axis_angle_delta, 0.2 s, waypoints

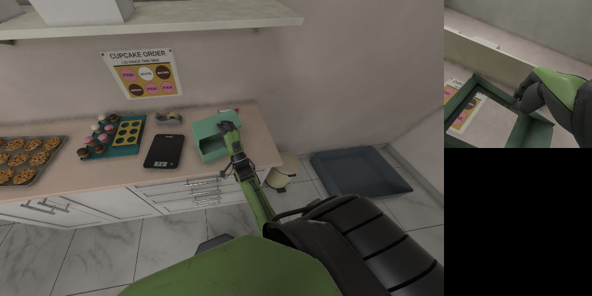R 538 -169 201, 99 8 -6, 6 0 100, 0, tips 15 38 124, 22 50 125, 4 51 124, -13 49 122. Base. Camera 119 -25 645, 56 -20 -80, -34 -94 0

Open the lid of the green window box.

position: 0.9 0.2 0.5; rotation: -0.07 0.98 -0.20 6.4; thumb: 0.2 1.5 -0.5; index: -0.2 -1.1 -0.5; middle: 0.0 -0.1 0.0; ring: 0.1 -0.4 -0.2
base: 0.0 0.0 0.0
